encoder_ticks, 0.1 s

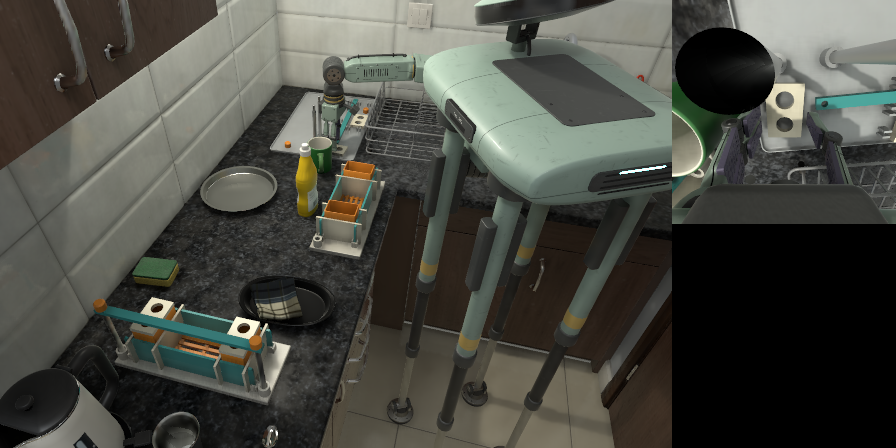R joints 18 101 -90 98 100 -89 22, 674 273 50, 0 0 -100, 84 -54 0, 59. Torso joints 612. Base. Camera -719 579 907, 74 -17 -65, -22 -98 0
2252,3193,1025,3158,3191,1039,2301,59,612,0,0,2048

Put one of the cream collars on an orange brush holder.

2251,3186,1020,3158,3184,1044,2300,59,612,0,0,2048
